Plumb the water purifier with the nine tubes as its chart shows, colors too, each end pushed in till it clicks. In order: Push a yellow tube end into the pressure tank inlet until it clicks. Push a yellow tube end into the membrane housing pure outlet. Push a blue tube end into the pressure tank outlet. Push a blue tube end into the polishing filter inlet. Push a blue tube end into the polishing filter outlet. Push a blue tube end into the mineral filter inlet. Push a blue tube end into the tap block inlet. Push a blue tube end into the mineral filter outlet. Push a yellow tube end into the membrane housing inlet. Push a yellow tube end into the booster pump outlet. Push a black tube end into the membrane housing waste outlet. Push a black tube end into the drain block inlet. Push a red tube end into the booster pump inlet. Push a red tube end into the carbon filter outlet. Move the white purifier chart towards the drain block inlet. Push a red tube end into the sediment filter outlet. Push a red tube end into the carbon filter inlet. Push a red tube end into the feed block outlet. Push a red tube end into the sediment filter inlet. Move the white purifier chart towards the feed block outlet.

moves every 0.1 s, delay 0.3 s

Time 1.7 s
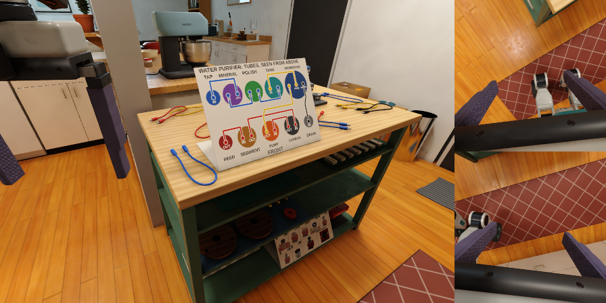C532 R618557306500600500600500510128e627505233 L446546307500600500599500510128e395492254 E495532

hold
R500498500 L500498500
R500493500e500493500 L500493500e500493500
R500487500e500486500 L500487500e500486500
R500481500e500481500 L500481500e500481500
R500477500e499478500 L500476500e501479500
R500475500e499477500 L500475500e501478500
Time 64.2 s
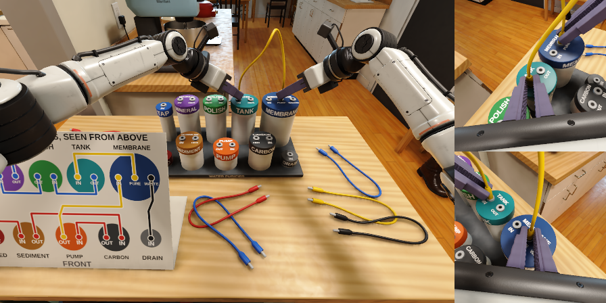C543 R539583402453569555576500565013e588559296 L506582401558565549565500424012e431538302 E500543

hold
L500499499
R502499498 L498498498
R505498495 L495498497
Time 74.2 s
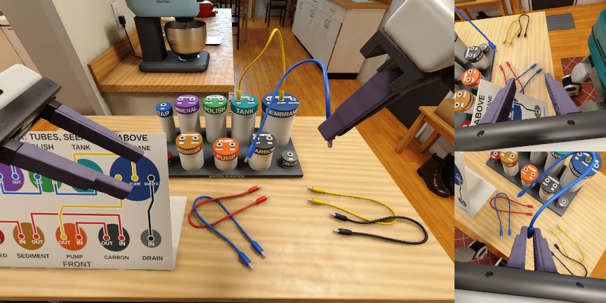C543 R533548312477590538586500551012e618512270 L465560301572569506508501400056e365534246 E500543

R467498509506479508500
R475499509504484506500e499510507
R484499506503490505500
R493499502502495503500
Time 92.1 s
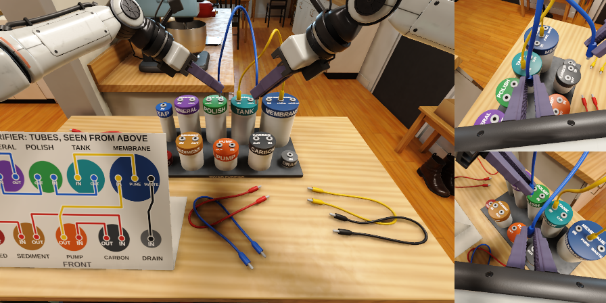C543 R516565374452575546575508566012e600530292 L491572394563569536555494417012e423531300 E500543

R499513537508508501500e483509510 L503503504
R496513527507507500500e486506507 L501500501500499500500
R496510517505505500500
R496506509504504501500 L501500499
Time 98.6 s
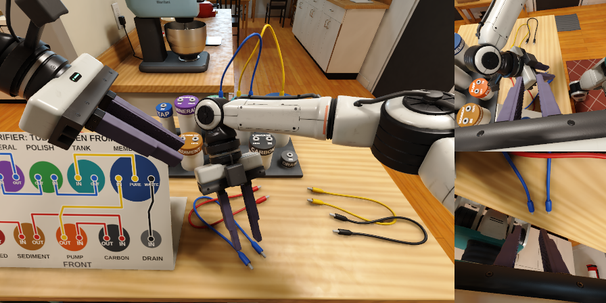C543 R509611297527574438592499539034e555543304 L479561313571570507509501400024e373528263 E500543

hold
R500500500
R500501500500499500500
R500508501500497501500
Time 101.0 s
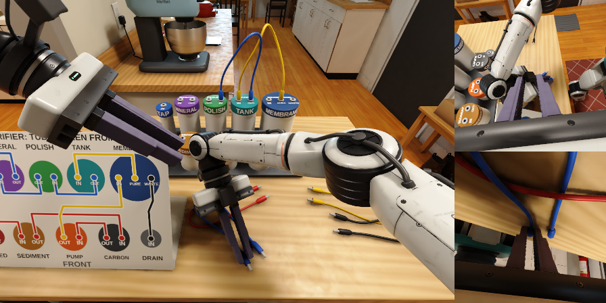C543 R509627297534567434589500546013e543555301 L479561313571570507509500400024e373528263 E500543

R508456489499501500500e520463506 L499499500500500499500
R511451485e524463504 Le499502499
R512449482e526466501
R512449482e526469498
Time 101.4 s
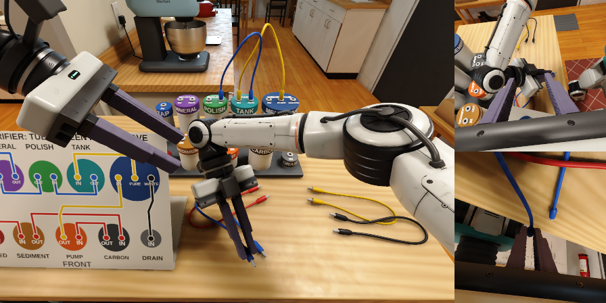C543 R510615295534568435589500546013e548546303 L479560313571570506508500400056e373528263 E500543

R512450483500500500500e523469496
R511452485501499500500e520470494
R508460491505497503500e517472493
R504469499510494506500e515472491
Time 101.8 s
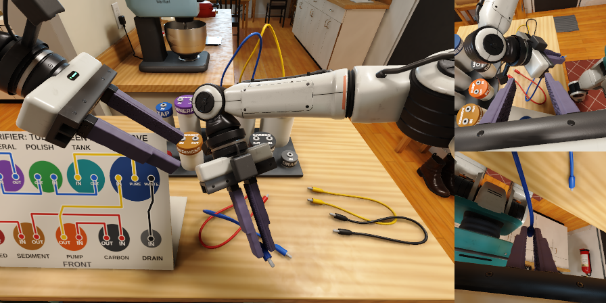C543 R515593287533568435589500545013e559531303 L479561313572569506508500400056e373528263 E500543

R500478506515492509500
R498483510518492511500
R496484512518491512500
R495484512518491513500
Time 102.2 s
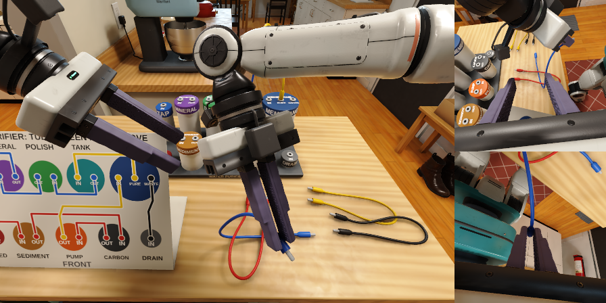C543 R518577285532578446586501551013e568517300 L479560313572569506508500400056e373528263 E500543

R495484512518491514500
R495484512518491514500
R495483512517491515500
R494482512516491516500e529492484
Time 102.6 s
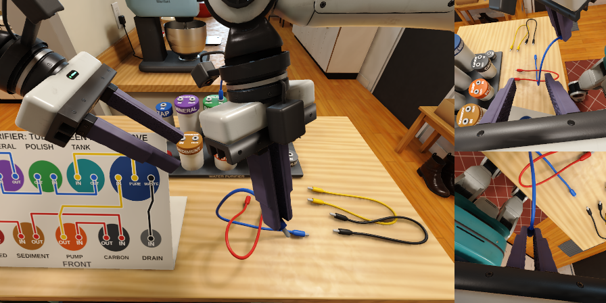C543 R517569290520594474578501563013e576507295 L479560313572569506508500400056e373528263 E500543

R493481512515491516500
R493481511515491517500e531508488
R493481510515491518500
R493480510514491518500
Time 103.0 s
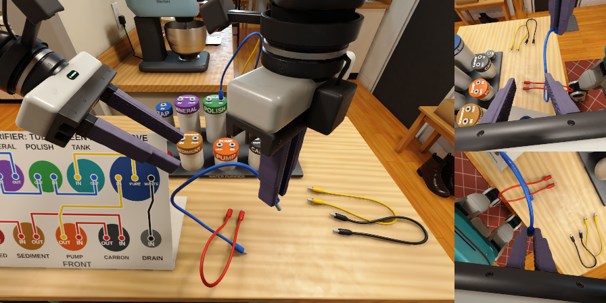C543 R514562295499600501568500573013e588503289 L479561313572569506508500400056e373528263 E500543

R493480509513491518500
R493481508512492517500
R495485507509494513500
R497490504505496509500
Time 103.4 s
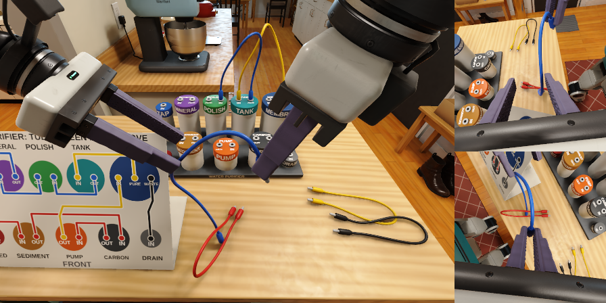C543 R511553300470593520557500582013e602507283 L479561313572569506508500400056e372528263 E500543

R498495502502498505500
hold
hold
hold
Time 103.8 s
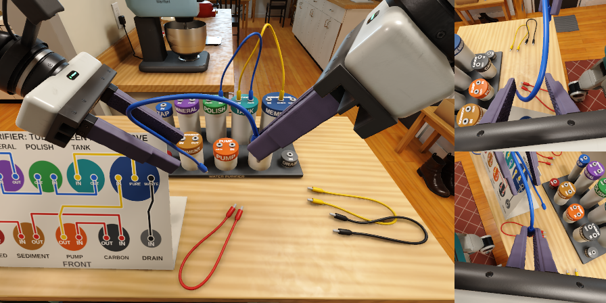C543 R509547302452584527550500587013e612514278 L479561313572569506508500400056e373528263 E500543

hold
hold
hold
hold
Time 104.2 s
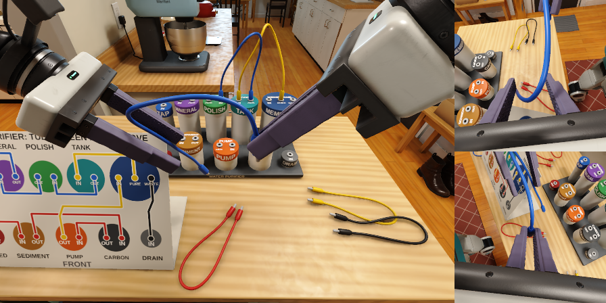C543 R509547302452583527550501587013e612515278 L479561313572569506508500400056e373528263 E500543

hold
hold
hold
hold
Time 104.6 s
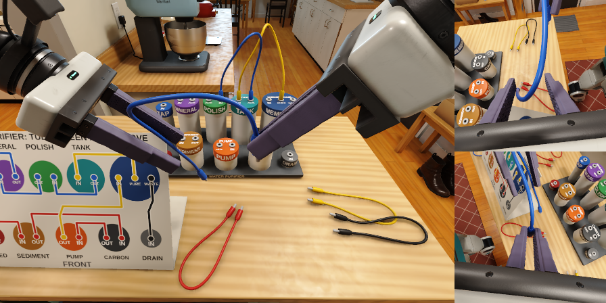C543 R509547302452583527550501587013e612514278 L479561313572569506508500400056e373528263 E500543

hold
hold
hold
hold
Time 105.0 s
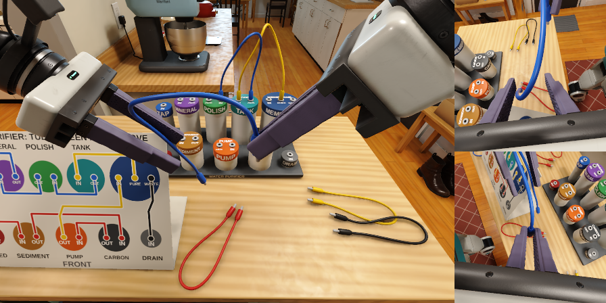C543 R509547302452583527550501587013e612514278 L479561313572569506508500400056e373528263 E500543

hold
hold
hold
hold
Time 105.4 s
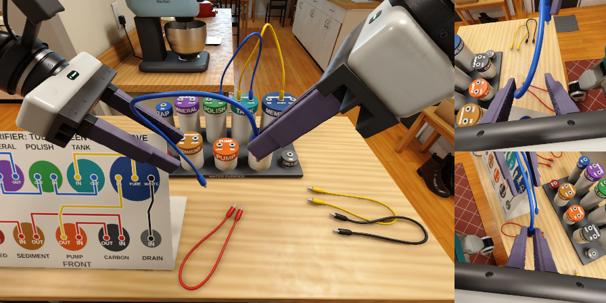C543 R509547302452583527550501587013e612514278 L479561313572569506508500400056e373528263 E500543

hold
hold
hold
hold
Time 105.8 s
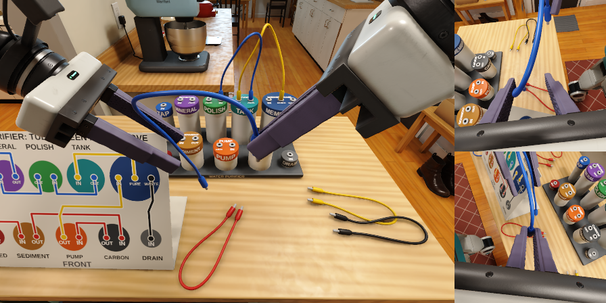C543 R509547302452583527550501587013e612514278 L479561313572569506508500400056e373528263 E500543

hold
hold
hold
hold
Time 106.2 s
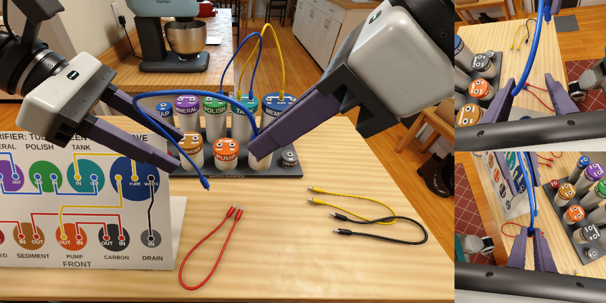C543 R509547302452583527550501587013e612514278 L479561313572569506508500400056e373528263 E500543

hold
hold
hold
hold
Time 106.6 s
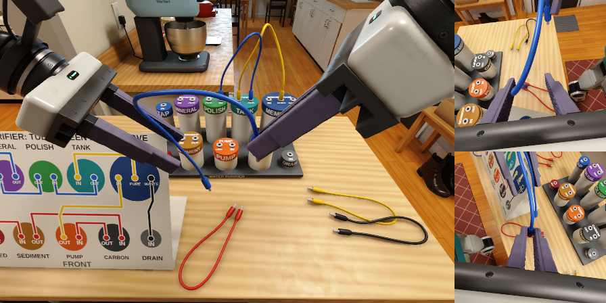C543 R509547302452583527550501587013e612514278 L479561313572569506508500400056e373528263 E500543

hold
hold
hold
hold
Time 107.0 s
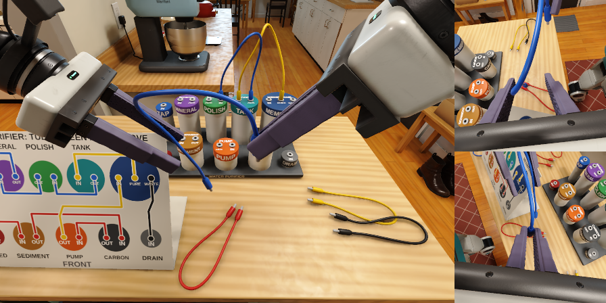C543 R509547302452583527550501587013e612514278 L479561313572569506508500400056e373528263 E500543

hold
hold
hold
hold
